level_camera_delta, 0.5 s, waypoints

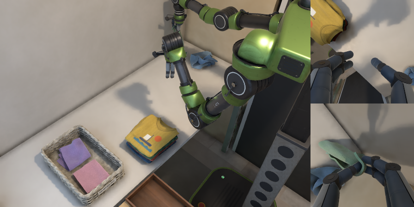R 139 998 1660, -10 85 52, -23 -53 82, 0, tips 0 -5 142, 12 7 144, -12 7 144. L 78 938 1135, 0 100 0, -3 0 100, 37, tips 0 27 146, 12 -27 147, -12 -27 147. Base. Camera 2050, 1 72 70, 100 -1 0

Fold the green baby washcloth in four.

R500499500t500522487i500481490m500484492 L500499500500500500501t500500500i500500500m500500500 B500500500
